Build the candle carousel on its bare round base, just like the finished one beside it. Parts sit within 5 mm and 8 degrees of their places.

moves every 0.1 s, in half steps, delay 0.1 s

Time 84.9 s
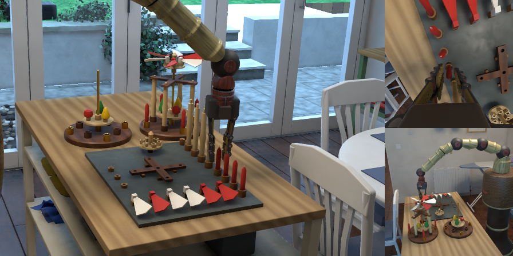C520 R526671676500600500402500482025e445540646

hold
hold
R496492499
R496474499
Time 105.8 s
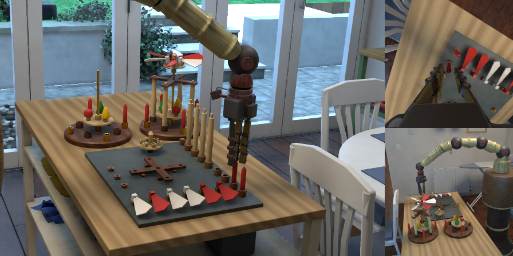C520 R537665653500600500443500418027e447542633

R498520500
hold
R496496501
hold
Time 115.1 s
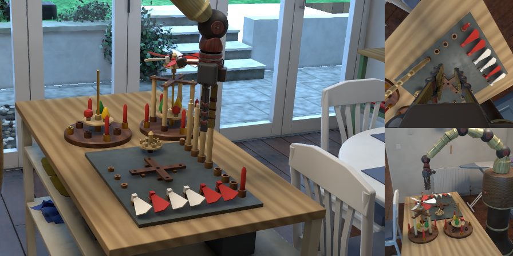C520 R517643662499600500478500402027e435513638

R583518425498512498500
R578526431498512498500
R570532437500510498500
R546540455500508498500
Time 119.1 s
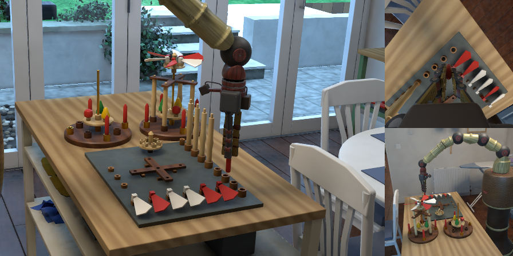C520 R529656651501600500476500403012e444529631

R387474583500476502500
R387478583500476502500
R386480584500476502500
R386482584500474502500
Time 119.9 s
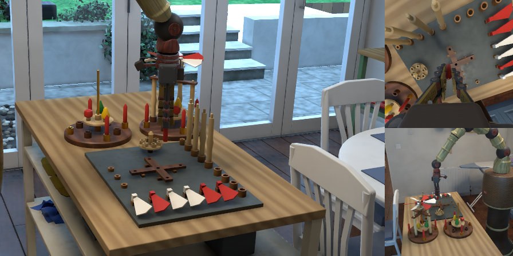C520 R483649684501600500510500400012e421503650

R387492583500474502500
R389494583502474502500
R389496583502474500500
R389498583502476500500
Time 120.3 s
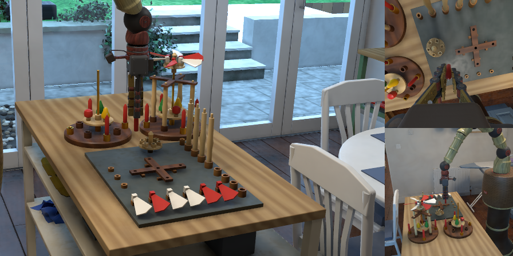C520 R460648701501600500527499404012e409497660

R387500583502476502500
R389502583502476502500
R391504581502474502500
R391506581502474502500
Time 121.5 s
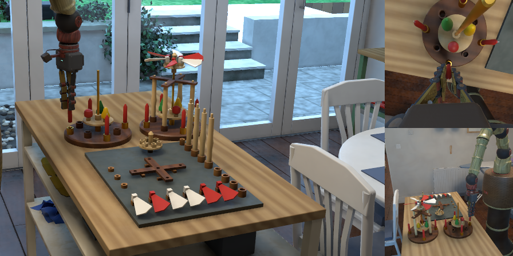C520 R404660742500600499565499424012e379502689

hold
R498496498
hold
hold
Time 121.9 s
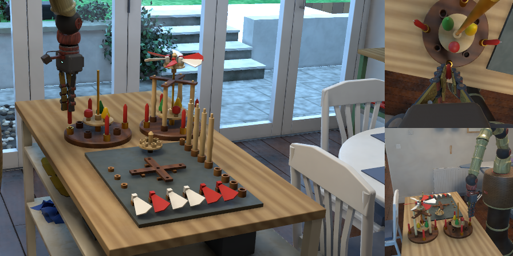C520 R404660742500600500565500424012e379503689

hold
R503496496
R503496495
hold
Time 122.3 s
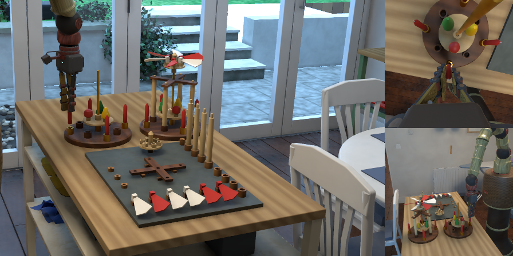C520 R404661742500600500565500424012e379504689

hold
hold
R498504498
R499510496
R499514496
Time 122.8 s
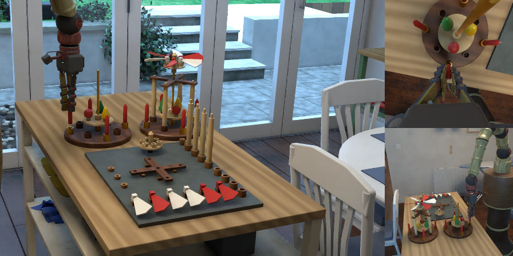C520 R404661742500600500565500424012e380504689

R500510498
R498510498
R499512496
R499516496
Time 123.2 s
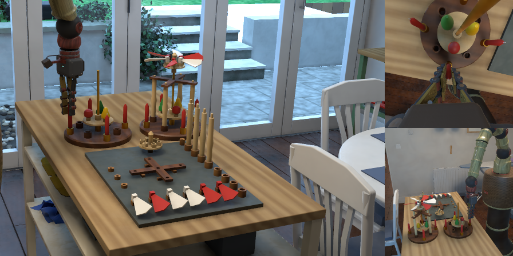C520 R404664742500600500565500424012e380506691

R499520496
R498526498
R498526498
R499518496
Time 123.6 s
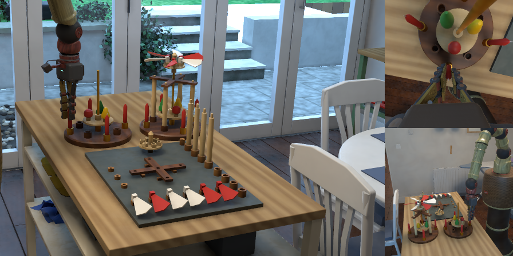C520 R404668742500600500565500424012e381509692

R499506496
R499504496
R499500496500500500500
hold
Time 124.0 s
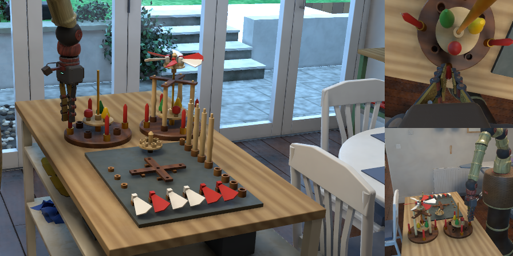C520 R404670742500600500565500424012e381510693

hold
R498500498500500500515
R498502498
hold
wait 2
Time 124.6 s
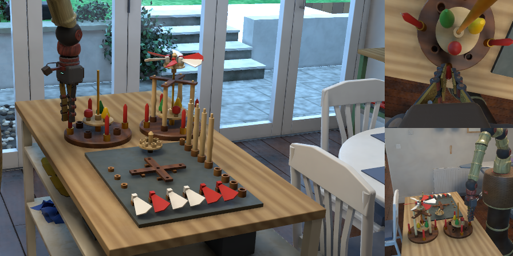C520 R404670742500600500565500424012e381510693

R500494498
R500468498
R499442496
R499424496
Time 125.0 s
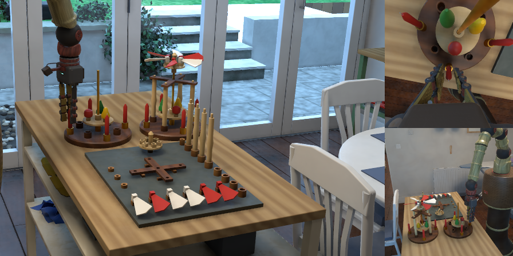C520 R404669742500600500565500424027e381509692

R502422492
R515424477500504500500
R534428456500510500500
R568432441500518500500
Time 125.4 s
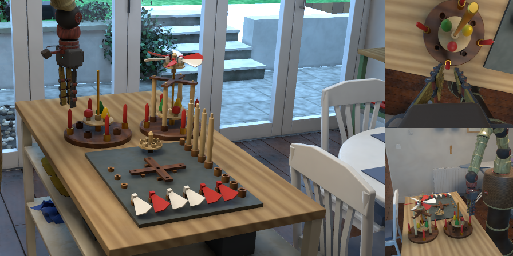C520 R405654741500600500564500423027e379498685

R597438439500524502500
R618448445498528502500
R627454457498530500500
R631462468498530500500
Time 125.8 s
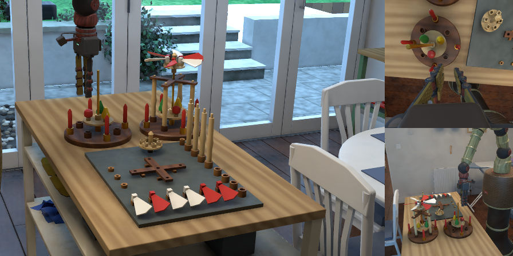C520 R423642729500600501552501415027e386491674

R632466473498530500500
R636470477498532498500
R639472482500532498500
R640476486500530498500
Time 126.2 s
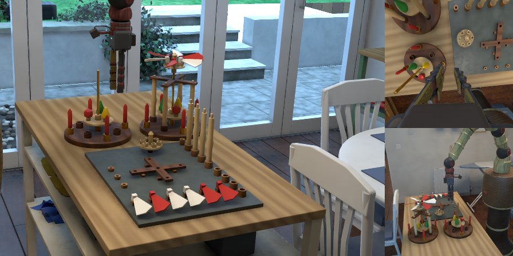C520 R450635725499600500532500405027e398493669

R639480490500530498500
R640486495498532498500
R638490494498532498500
R628498494500528498500
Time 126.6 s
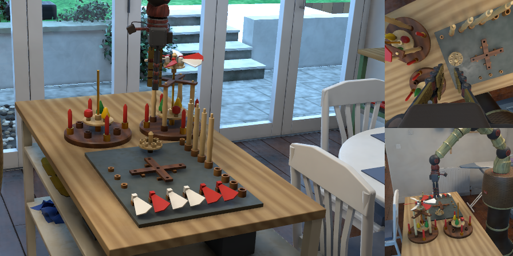C520 R479631723499600500511500401027e412502668

R611504495500524498500
R579516494500518498500
R546524495500510498500
R515520497
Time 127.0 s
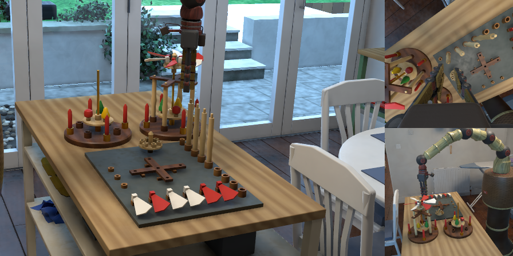C520 R502632723499600499493499400027e424517668

R502504500501502496500
hold
hold
hold
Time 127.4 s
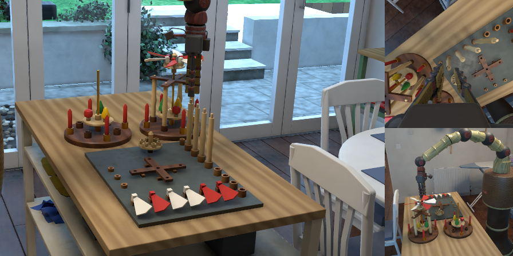C520 R504635723500600500491500400027e425520668

hold
R498512498
R496528499502498500500
R496544497
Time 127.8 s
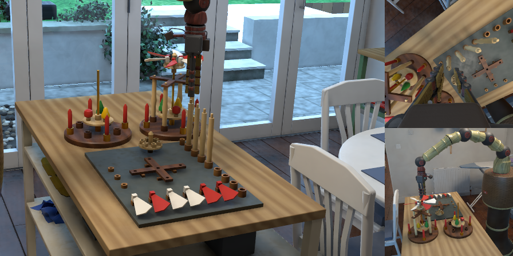C520 R504636723500600500491500400027e426521668

R498548498
R498552498
R498552498
R498544498
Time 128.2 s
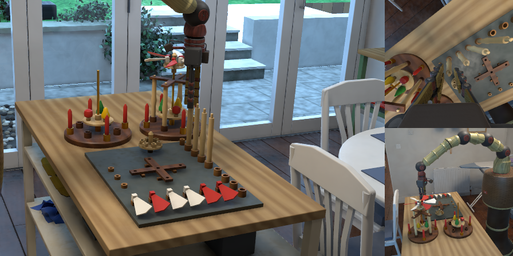C520 R504646723500600500492500400027e428527669

R497534495500500498484
R496516497
R496504497
hold
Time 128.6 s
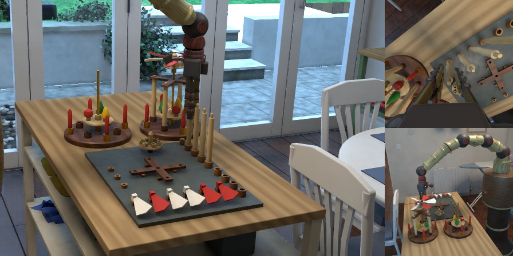C520 R504654723500600500492500400026e428531670

hold
hold
hold
R498496498500500500495
R498494498
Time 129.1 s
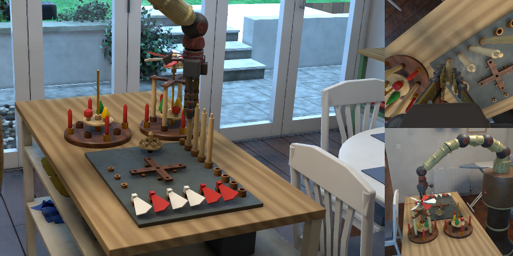C520 R504654723500600500492500400014e429531670

R498476498
R499456496
R493438494
R484432490
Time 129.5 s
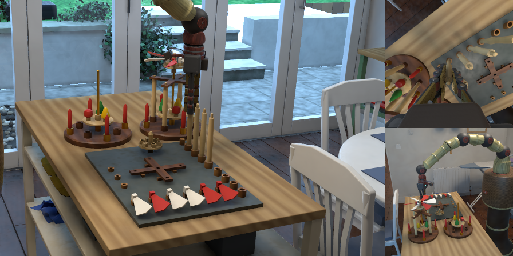C520 R504649723501600500492500400014e428529670

R459428491500494500500
R433428496500490502500
R412432508500486502500
R408440522500484502500
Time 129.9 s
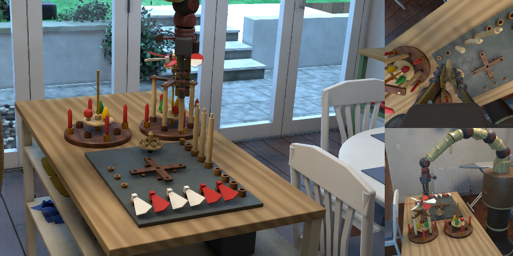C520 R495636722501600501496501400014e422514668

R406450538500482502500
R408458548500482502500
R410464557500482502500
R412468561500480502500
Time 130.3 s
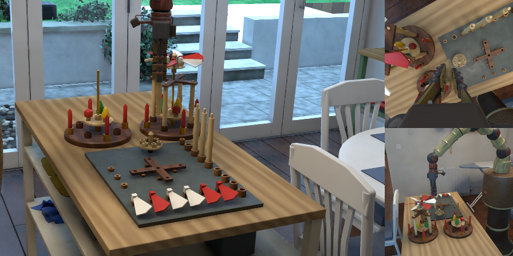C520 R476626730501600501509501400014e410501669

R415474566500480502500
R416480570500480500500
R417488573500482500500
R419494575500482500500
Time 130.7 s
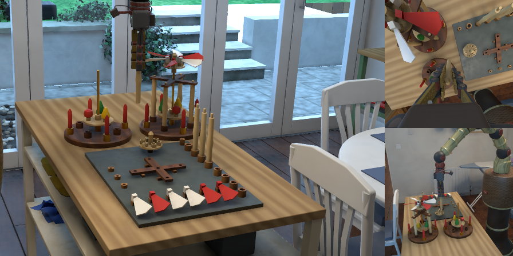C520 R458622744501600500522500403014e400497675

R423504576502480502500
R425516574502480502500
R428534569502482500500
R434550564502484500500
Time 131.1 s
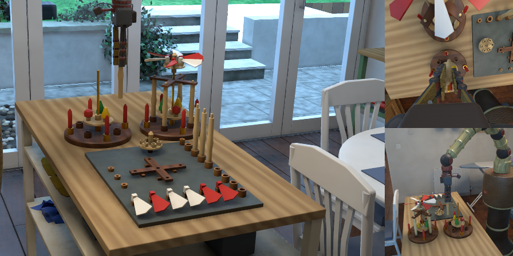C520 R442624760500600500535499406014e392499683

R449568549502488500500
R465578531502492500500
R481570514502496500500
R491552502
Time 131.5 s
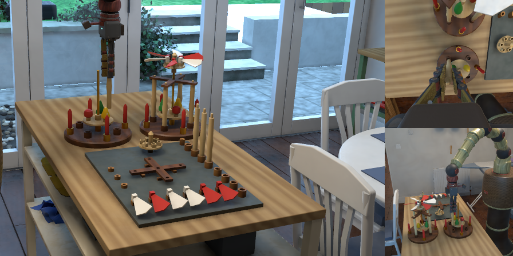C520 R433639769500600499542499409014e389509692

R498526498
hold
hold
hold
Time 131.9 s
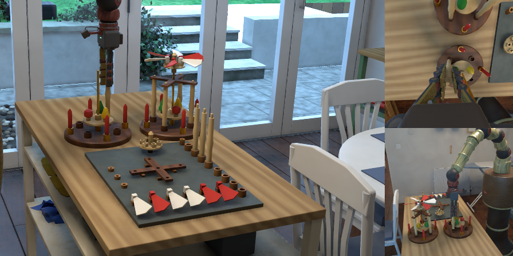C520 R432645770500600500543500410014e390513695

hold
R501502496
R501508496
R501510494
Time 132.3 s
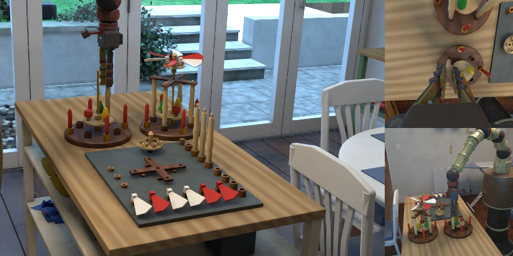C520 R432645770500600500543500410014e390513695

R501508496
R499508496
R499512496
R498514498
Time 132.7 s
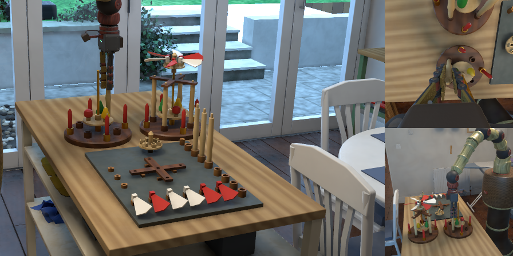C520 R432648769500600500543500410014e390515695

R498514498
R499514496
R499512496
hold
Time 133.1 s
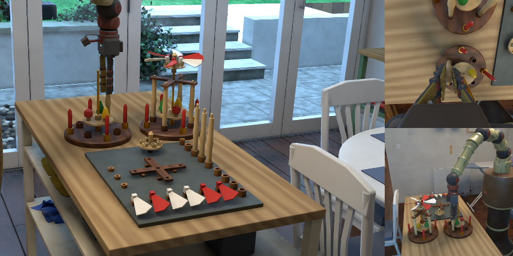C520 R432652769500600500543500410014e391517696

hold
R498498498
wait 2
R500498498500498500514
R500500498
hold
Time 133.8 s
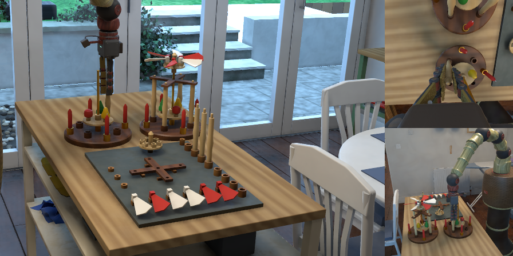C520 R432652770500600500543500410014e391518697

R499500496
hold
R499490496
R499468496
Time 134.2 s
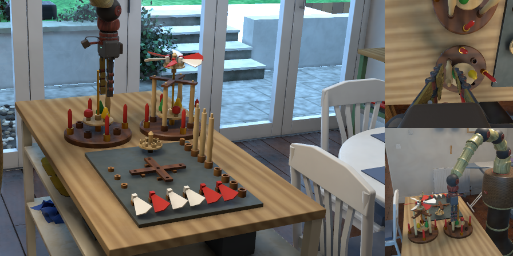C520 R432653770500600500543500410028e391518697

R498444498
R500424498
R499420494
R499420484500502500500
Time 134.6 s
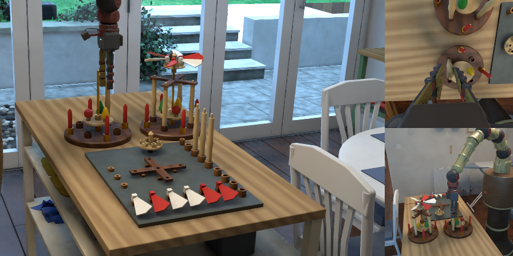C520 R432644769500600500543500410028e390513694

R503424466500504500500
R522432435500510500500
R546440409500514500500
R571454394500518502500
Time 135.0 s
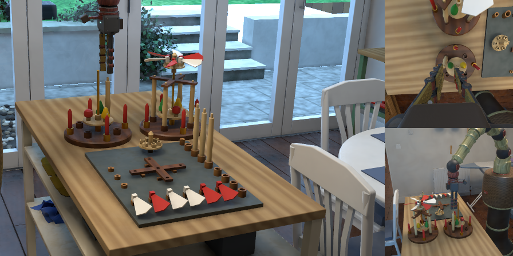C520 R434630763501600500540500409028e388501687

R589466396500520502500
R604476405498522502500
R612484413498524500500
R617490420498524500500
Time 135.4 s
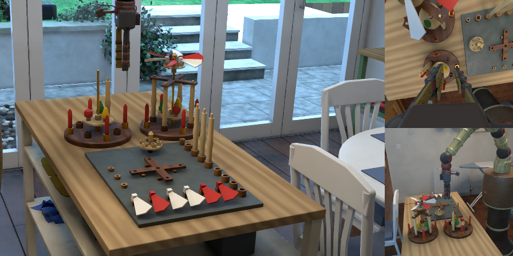C520 R451622743500600501528501404028e395494675

R618494423498522500500
R622498425500522500500
R623506428500522498500
R625514432500522498500
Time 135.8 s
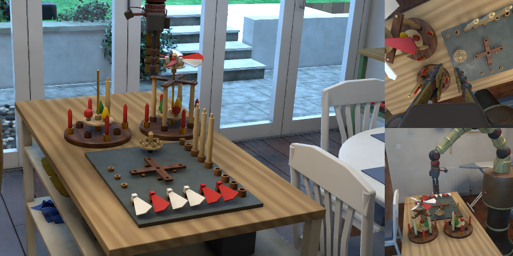C520 R476622729499600500512500401028e408498668

R622522436498522498500
R610532441498520498500
R592542450498516498500
R558546465500510498500
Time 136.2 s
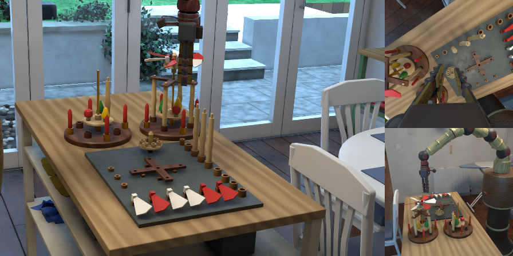C520 R501626716499600500496500400028e422510663

R528544481500506498500
R506526493
hold
hold
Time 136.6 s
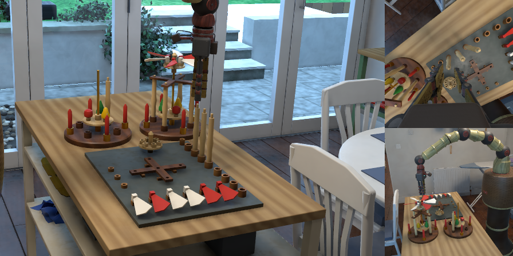C520 R510635711499600500491500400028e428519662

hold
hold
hold
hold
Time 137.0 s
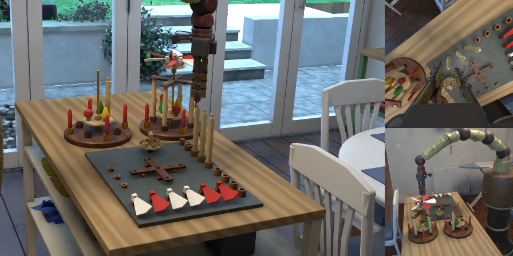C520 R509635712500600500491500400028e428519662

hold
hold
R496510499
R496528497500500498500
R496544497
